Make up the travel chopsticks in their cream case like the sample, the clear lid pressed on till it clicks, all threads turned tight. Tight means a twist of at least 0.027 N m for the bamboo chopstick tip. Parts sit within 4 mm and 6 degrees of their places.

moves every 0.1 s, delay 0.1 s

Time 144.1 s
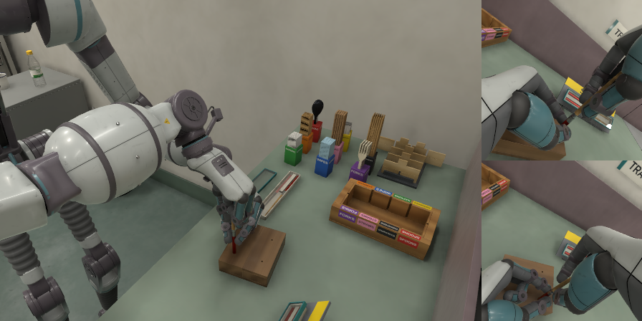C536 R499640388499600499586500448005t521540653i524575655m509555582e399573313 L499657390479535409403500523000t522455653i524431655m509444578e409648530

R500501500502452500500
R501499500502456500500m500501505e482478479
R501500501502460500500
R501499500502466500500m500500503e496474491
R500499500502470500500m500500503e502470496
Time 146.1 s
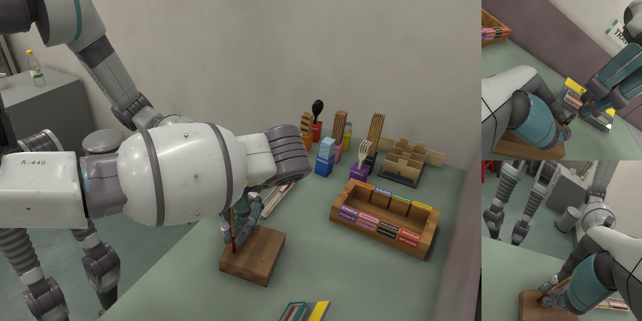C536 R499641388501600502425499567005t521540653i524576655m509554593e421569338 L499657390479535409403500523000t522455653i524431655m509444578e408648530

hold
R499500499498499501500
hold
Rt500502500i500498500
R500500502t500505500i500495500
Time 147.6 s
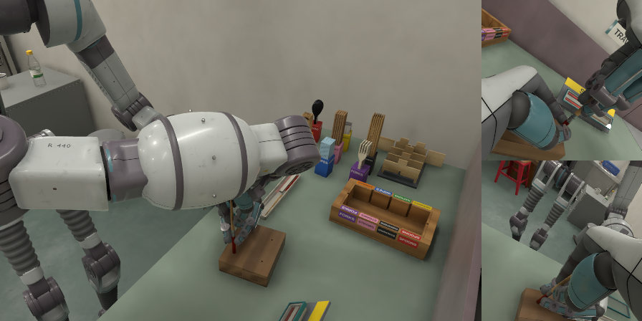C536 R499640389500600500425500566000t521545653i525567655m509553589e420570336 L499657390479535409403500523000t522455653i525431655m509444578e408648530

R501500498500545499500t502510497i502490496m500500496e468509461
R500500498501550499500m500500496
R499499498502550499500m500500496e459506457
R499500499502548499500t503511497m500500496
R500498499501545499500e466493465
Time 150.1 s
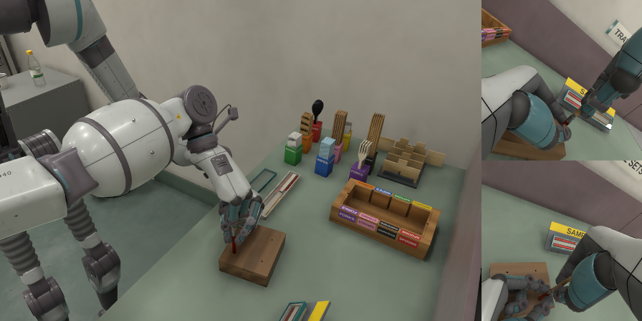C536 R499640388500600501552501415000t519545653i524569655m509555579e408580325 L499657390479535409403500523000t522455653i525431655m509444578e408648530

R500500500499493500500t501499500e498493494
R500500500499487500500t501497500i500502500
R500500499500473500500t500495500i499506500m500500502
R500500499500459500500t501496500i499508499m500500505e476480468
R500499498501452500500i499505500m500499505
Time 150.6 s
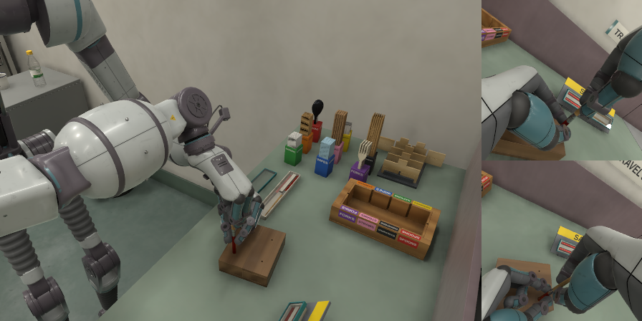C536 R499641388500600499576500435003t520541653i524573655m509555580e402574316 L499657390479535409403500523000t521455653i524431655m509444578e409648530

R500499499501450500500t501500500i500502500m500499509e471477468
R500500500501452500500m500500505
R501498500502455499500i500499500m500501505e482476479
R500500500502460500500m500500503
R501499499502467500500m499500503e496476492
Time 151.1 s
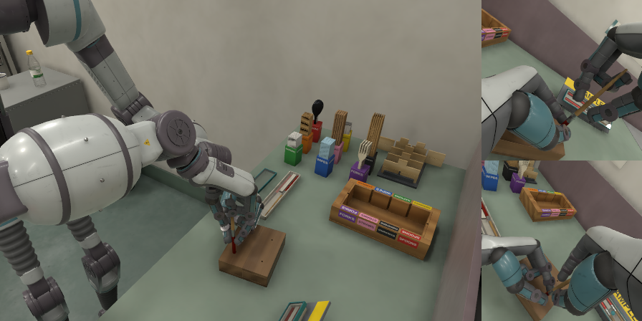C536 R499641388500600498599501517006t521540653i524577655m509555589e392561304 L499657390479535409403500523000t521455653i524431655m509444578e408648530

R501499500502471500500e503470498
R501499499502472500500m500500502
R501499500501473500500
R501499500501474500500
R501499501501474500500e501525504
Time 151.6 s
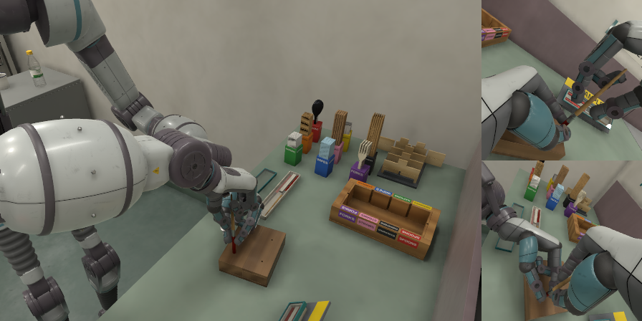C536 R499640388500600499576501566005t521540653i524576655m509555593e394553305 L499657390479535409403500523000t521455653i524431655m509444578e408648530

R501500501501472501500e500545508
R501501501500468501500e503558516
R501500500500465500500e509555523
R500501500500460500500
R500501500499455501500
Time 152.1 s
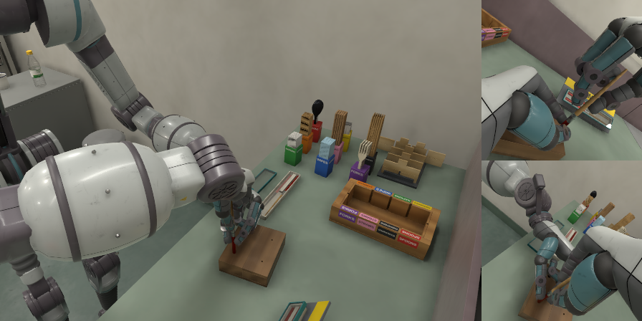C536 R499640388501600500526499597005t521540653i524576655m509555593e398577314 L499657390479535409403500523000t521455653i524431655m509444578e408648530

R501499501499452501500
R500500502499450501500e542490542
R500501502498450500500e542479543
R500499500498450500500
R500499500498463501500e528484533
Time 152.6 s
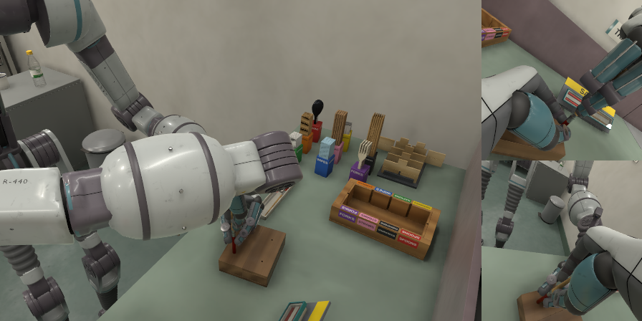C536 R499640389501600502439499580005t521540653i524576655m509555593e418571334 L499657390479535409403500523000t521455653i524431655m509444578e409648530

R500501500498483501500
hold
hold
hold
hold
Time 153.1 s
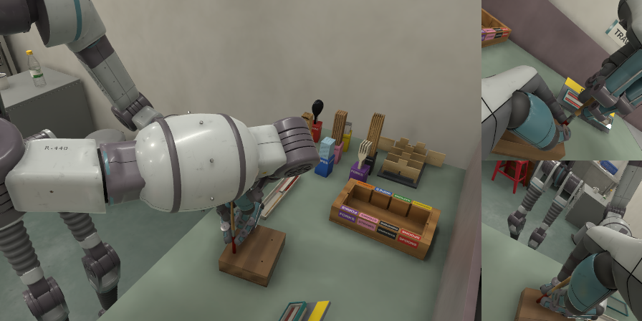C536 R499640388500600501422500563005t521540653i524576655m509555593e421569338 L499657390479535409403500523000t521455653i524431655m509444578e408648530

R499500501499501500500t500501500i500498500
R499500501t500504500i500495500
R499500500500502500500
Rt500503500i501495500
R500501500500501500500t500499500i501495500
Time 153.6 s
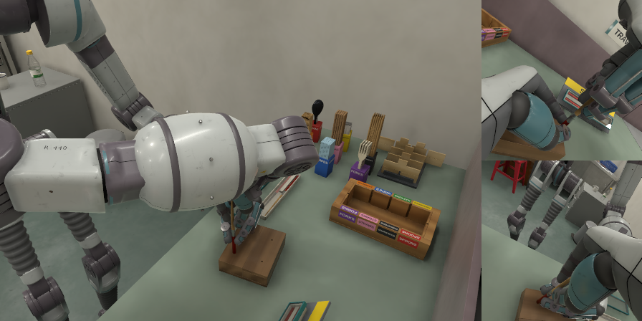C536 R498640389500600500423500564000t521543653i524572655m509555593e421570337 L499657390479535409403500523000t521455653i525431655m509444578e408648530

R500500501500501500500i501495500
R500500501500502500500i500495500
R501500500500504500500t500503500i500497499
R501501499500509500500t501508498i501494497m500500497
R501500499500516500500t502512497i502490496m500499496
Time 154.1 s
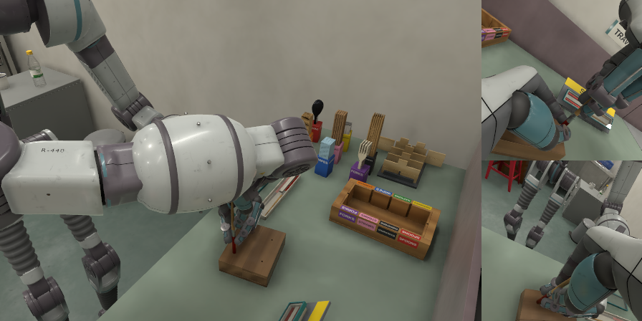C536 R499640389500600500427500568000t521542653i525567655m509555593e420570336 L499657390479535409403500523000t521455653i524431655m509444578e408648530

R501500499500531500500t501511497i502490496e480507475
R501500499501545500500i502489496m500500496
R500500498501551500500m500500496e460509456
R499500498501551499500m500500496
R500499498501547499500t502510497m500500496e461499462
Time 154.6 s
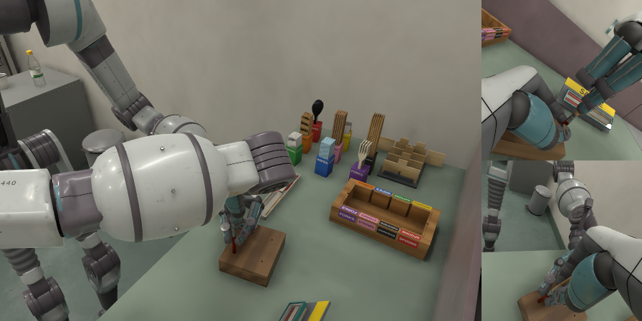C536 R499641388499600498489502599000t521544653i525567655m509554586e404574318 L499657390478535409403500523000t521455653i524431655m509444578e409648530

R500499499502543499500e468487467
R500499500502540499500m500500496
R499500500501536499500
R499500500501532499500m500501497
R499499500501531499500e485499489
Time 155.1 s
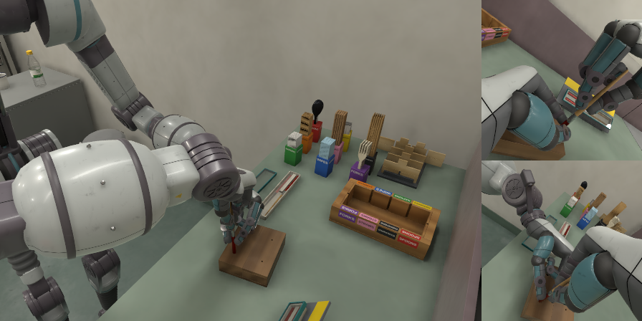C536 R499641388499600499560501580000t521544653i525567655m509554581e392566306 L499657390479535409403500523000t521455653i525431655m509445578e409648530

R499500500500531499500
R499500500499531499500
R499500500499531499500
R499500500500534500500
R500500500500538500500
